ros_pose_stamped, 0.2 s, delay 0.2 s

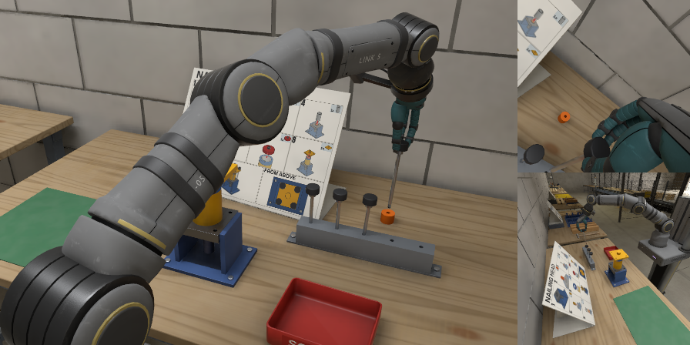R 637 -208 252, -11 3 -99, 97 -19 -12, 20, tips 13 22 104, 19 54 105, 4 55 105. Base. Camera -174 -268 605, 82 33 -47, 38 -92 0
pose: {position: {x: 0.6371, y: -0.2084, z: 0.2525}, orientation: {x: -0.772, y: -0.633, z: 0.035, w: 0.048}}
gripper: {position: 0.0198}
thumb: {thumb_x: 0.0131, thumb_y: 0.0223, thumb_z: 0.1044}
index: {index_x: 0.0194, index_y: 0.0543, index_z: 0.1049}
middle: {middle_x: 0.0044, middle_y: 0.0551, middle_z: 0.1048}
base: {forward: 0.0000, left: 0.0000, turn_left: 0.000}

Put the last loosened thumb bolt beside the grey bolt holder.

pose: {position: {x: 0.6444, y: -0.2287, z: 0.1842}, orientation: {x: -0.796, y: -0.603, z: 0.037, w: 0.047}}
gripper: {position: 0.0048}
thumb: {thumb_x: 0.0147, thumb_y: 0.0412, thumb_z: 0.0984}
index: {index_x: 0.0183, index_y: 0.0465, index_z: 0.1024}
middle: {middle_x: 0.0044, middle_y: 0.0447, middle_z: 0.1003}
